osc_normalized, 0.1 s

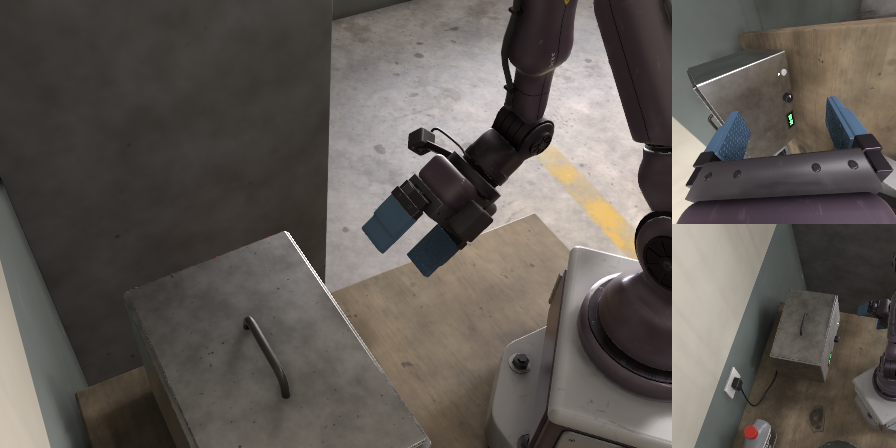R 250 -81 128, 52 56 -65, -44 -47 -76, 94. Camera 172 460 744, 19 -65 -73, -95 -31 3

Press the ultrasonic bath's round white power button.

done
